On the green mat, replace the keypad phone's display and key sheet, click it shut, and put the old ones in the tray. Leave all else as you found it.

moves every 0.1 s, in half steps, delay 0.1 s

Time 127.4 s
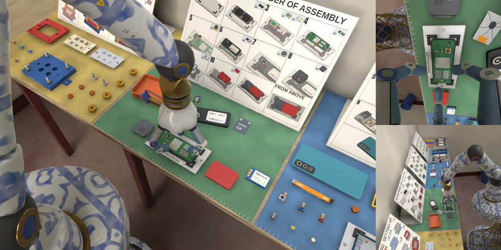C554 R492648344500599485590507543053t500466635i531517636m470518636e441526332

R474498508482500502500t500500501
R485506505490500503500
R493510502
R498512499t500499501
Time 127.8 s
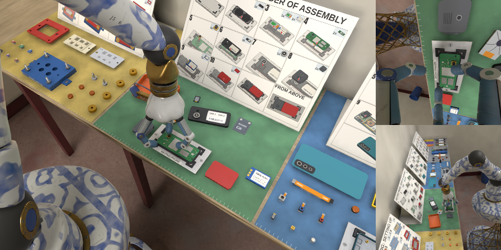C554 R487648345498597474590513542053t500466635i531517636m470518636e438529335

R500516500
R500518500
R500516500
R501516498
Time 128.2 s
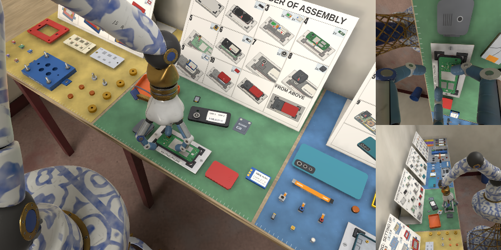C554 R486650345498597475590513542053t500465636i530516635m470518636e439530336

R501514498498498499500i502502503
hold
Ri503504505
Ri504505506
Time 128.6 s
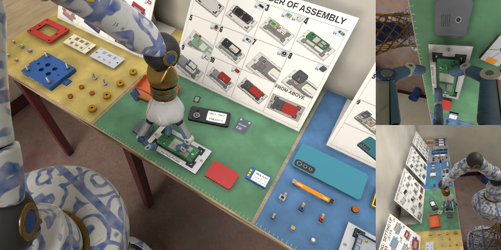C554 R487651346499597476590512543052t500465636i528515632m470518636e439530337

R499506496i504505507
R499498496i505506507
R501488496497502501500t500499501i507507508m498501502
R509478505500508500500t500499502i508507508
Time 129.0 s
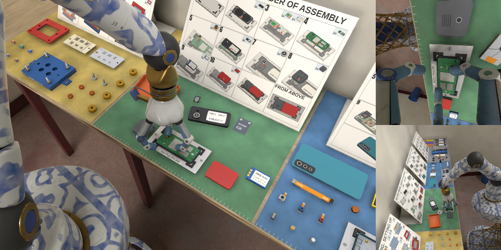C554 R486650345498597476590512542053t500465636i529516636m470518636e439530336

R519470519504516501500
R534478535508526503500i501501500
R546490550513536505500i497497497
R555498560517544506500i496496496
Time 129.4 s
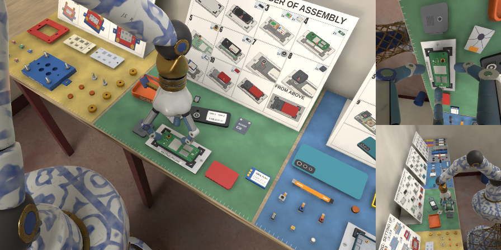C554 R491646351494598480595512529060t500464638i535522642m468519638e441529335

R559498563516550508500e550530522
R560498564516550510500e554536521
R557498562516548510500e556534515
R549504553513542511500e553532512
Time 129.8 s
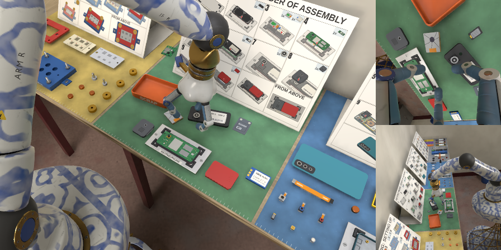C554 R503645365483598495599516496057t500464638i532519639m468519638e452536340

R540508544511534510500e545532511
R524516528509520505500
R511518512506510502500
R504512501
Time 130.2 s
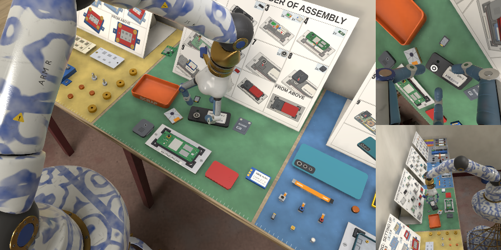C554 R510648373478597505595523478057t500464638i532518639m468519638e461542342

R502506501
hold
hold
R497506501
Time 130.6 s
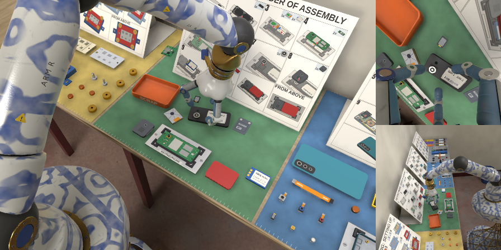C554 R510649373478597506595523477057t500464638i532518639m468519638e462543343

R496514501
R496520501
R497522501
R500520500
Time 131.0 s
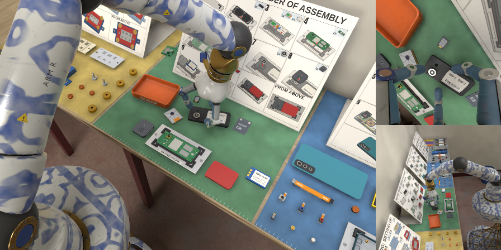C554 R510652373478597506595523477057t500464638i532518639m468519638e462544343

R500516500t500501499i498499497m503498497
R500510500t500507494i496498494m505497495
Rt500509494
R500502500t500503496i500500501m500500501
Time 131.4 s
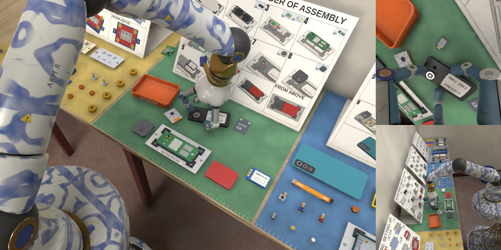C554 R510655373478597506595523477051t500469634i531517635m470517634e463546344

Ri500501502m500501501
Rt500498500
Rt500501500
Rt500502500
